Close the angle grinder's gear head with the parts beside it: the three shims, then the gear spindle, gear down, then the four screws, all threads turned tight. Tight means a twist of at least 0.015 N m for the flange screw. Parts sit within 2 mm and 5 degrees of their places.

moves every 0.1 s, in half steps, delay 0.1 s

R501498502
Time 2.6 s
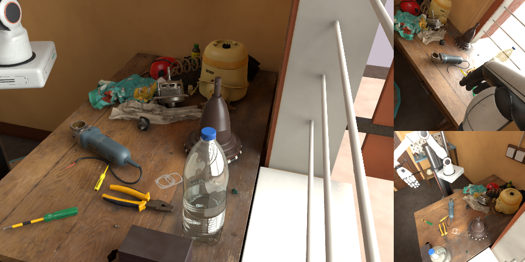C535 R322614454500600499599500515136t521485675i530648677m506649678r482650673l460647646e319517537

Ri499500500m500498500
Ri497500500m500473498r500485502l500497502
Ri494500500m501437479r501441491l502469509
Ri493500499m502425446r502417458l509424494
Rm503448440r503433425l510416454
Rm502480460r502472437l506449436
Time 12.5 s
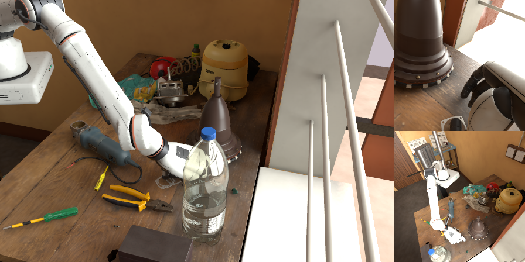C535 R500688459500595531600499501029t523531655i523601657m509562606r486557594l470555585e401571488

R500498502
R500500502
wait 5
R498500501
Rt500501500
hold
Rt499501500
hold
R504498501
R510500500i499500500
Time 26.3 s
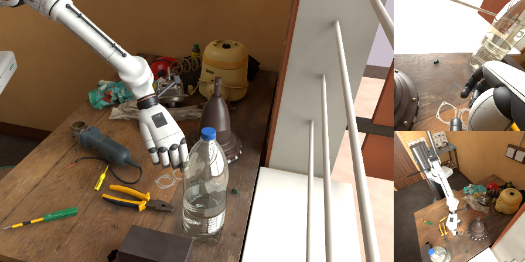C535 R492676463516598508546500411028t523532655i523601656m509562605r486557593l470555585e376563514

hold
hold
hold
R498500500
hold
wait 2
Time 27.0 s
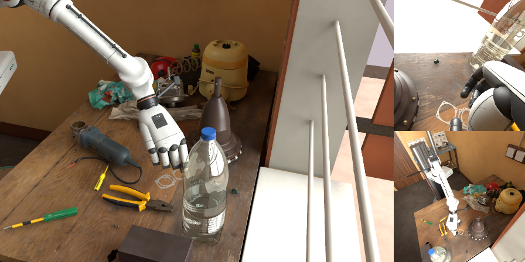C535 R492676463516598508546499411028t523532655i523601656m509562605r486557593l470555585e376564514

R509522504500504500500
R519548508500508500500
R517556508
R509542504
R500520502
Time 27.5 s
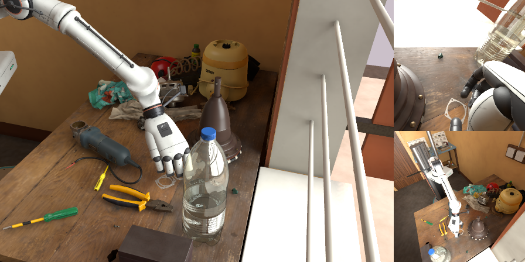C535 R495687464516598508543500410028t523532655i523601656m509562605r486557593l470555585e380574514

R498504501
hold
hold
R498500501
R498502501
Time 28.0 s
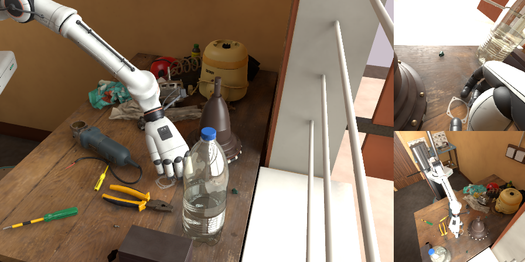C535 R495688464516598507543500410028t523532655i523601656m509562605r486557593l470555585e380575515

R498502501
R498502500
R498504500
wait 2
Rt501508500i500495500
hold
R498502500502500500500
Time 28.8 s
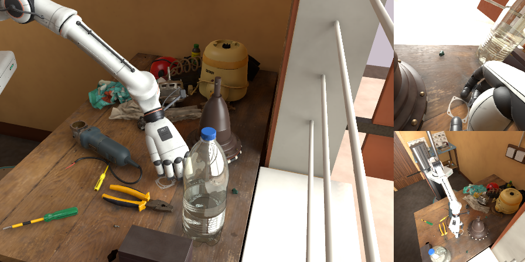C535 R495688464517598507543500410023t524536654i524599656m509562605r486557593l470555585e380575514

Rt500501500i500499500
Rt500501499i500498499m500500497r500500497l500501497
Rm500499495r500500496
R498502501r500500496l501500496
R498486501m500500496r500501496l500501497
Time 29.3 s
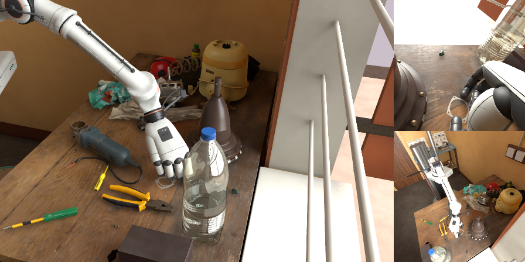C535 R495688464516598508543500410023t524536654i524598656m509561601r486557590l470556581e380575514

R495458503500502500500
R476434513498508501500t500502500m500501497l500501498
R441430532496520507500r499501499
R413442546495532511500
R399454555497536514500i500498500
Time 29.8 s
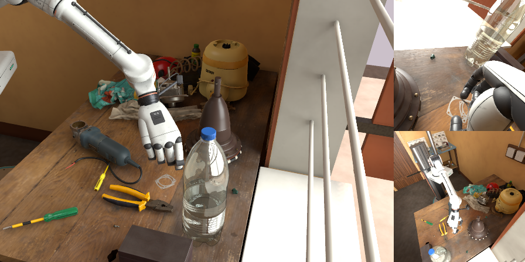C535 R484674469514599504530500404023t524536655i524598656m509562597r486559586l469557578e375558520

R392464557497538514500
R391468555498540516500
R391468555500540516500
R393468555501538515500
R391468555500538510500
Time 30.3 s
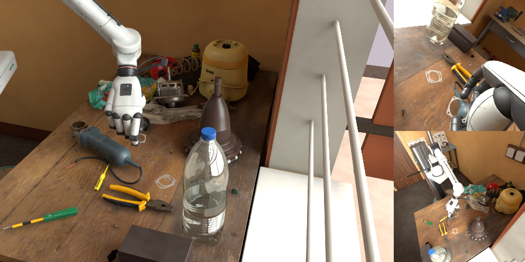C535 R454665484505600499493500400023t524536655i524598656m509562597r486559586l469557578e366541531

R389470554501538502500
R384468555500540498500
R384468555499540496500
R388468556497540493500
R386468556496540493500
